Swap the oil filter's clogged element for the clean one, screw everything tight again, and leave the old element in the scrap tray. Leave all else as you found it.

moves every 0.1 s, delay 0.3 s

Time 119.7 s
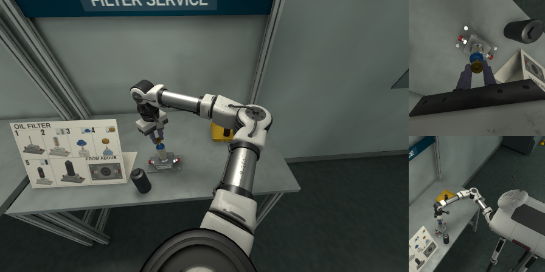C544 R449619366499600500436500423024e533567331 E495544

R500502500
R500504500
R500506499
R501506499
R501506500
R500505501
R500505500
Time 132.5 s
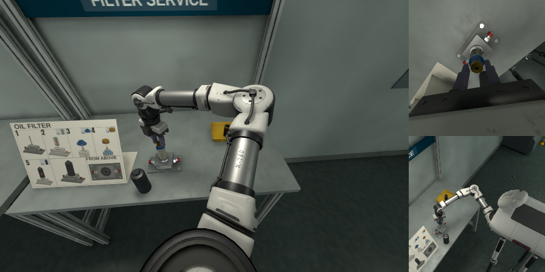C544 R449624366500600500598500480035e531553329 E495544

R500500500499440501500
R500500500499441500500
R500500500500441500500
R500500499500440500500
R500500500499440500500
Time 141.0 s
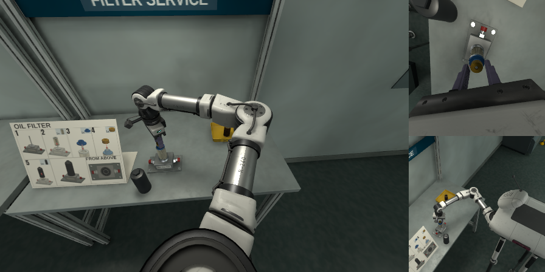C544 R449624366500600500425500566035e532565331 E495544

R500501499500440500500
R500500500499443500500e500509501
R500500500499450500500
R500500500500460500465
R500500500500478500500
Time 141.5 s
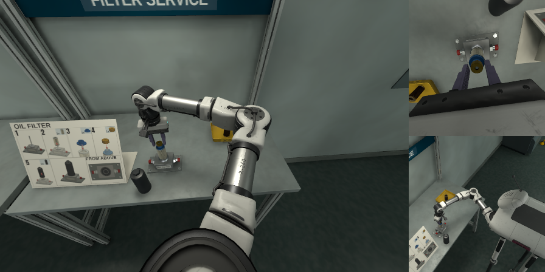C544 R449624365500600500408500461035e532568331 E495544

R500500500500493500500
hold
hold
hold
R500500500500504500500
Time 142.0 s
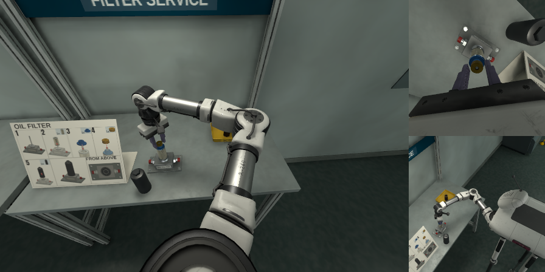C544 R449624365500600500436500423029e532570331 E495544

R500500500500518500500
R500500500500534500500
R500500500500548500500
R500500500501556500500
R500500500501559499500
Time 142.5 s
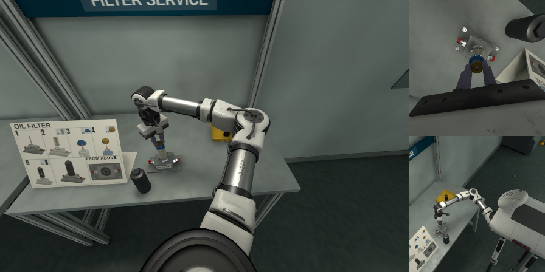C544 R449624366500600500423500436024e532569331 E495544

R500500500501559499500
R500500500501559499500
R500500500501560499500
R500500500501560499500
R500499500501560499500
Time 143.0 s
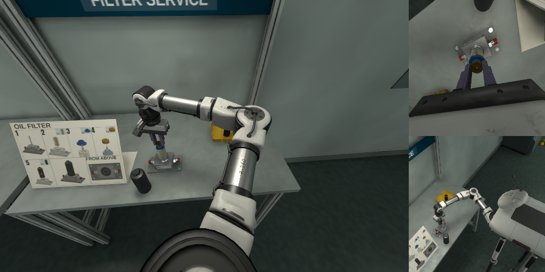C544 R449624365499600499411500545024e533566331 E495544

R500499500501559499500
R500499500500559499500
R500499500500560499500
R500499500501560499500
R500499501501560499500
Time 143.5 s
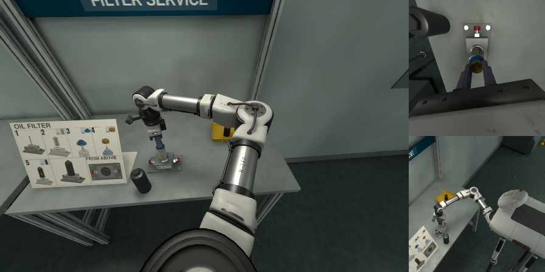C544 R449625365499600500490500599024e533562330 E495544

R500499501501560499500e498493499
R500499501501560499500
R500499501501559499500
R500499501501559499500
R500499501501560499500
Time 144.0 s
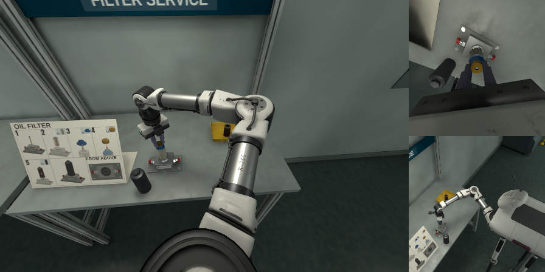C544 R449624365499600500585501553024e532558329 E495544

R500499501501560498500
R500499501501560498500
R500499501501560499500
R500499501501558499500
R500499501501550499500
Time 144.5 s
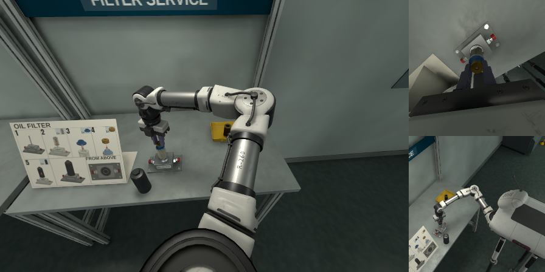C544 R449624365499600500585500447024e530551328 E495544

R500499501500539499500
R500499501500522499500
R500499501500508499500
hold
hold
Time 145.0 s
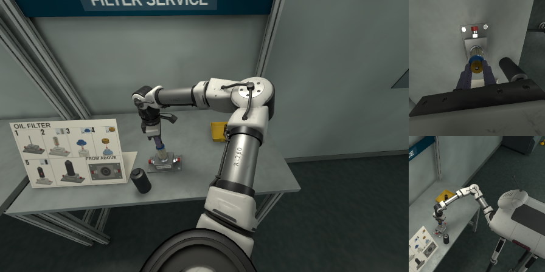C544 R449624365500600500510500401024e528546327 E495544

R500500500500500500500
hold
hold
hold
R500500500500500500511
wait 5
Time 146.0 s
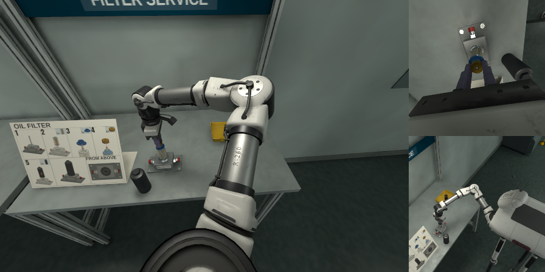C544 R449625365500600500508500400024e528545327 E495544

R500500500500498500500
R500500500500485500500
R500499501500470500500
R500499500500457500500
R500500500500449500500
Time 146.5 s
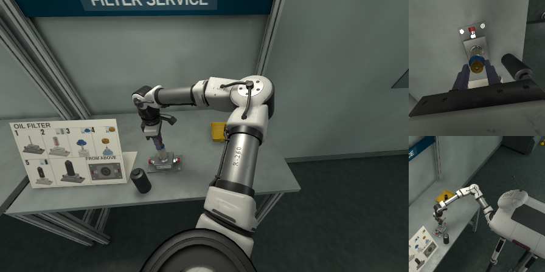C544 R449624365500600500523500403035e528546327 E495544

R501501500499446500500
R500500501499445500500
R500500500500444500500
R500500500500444500500
R500500500499445500500
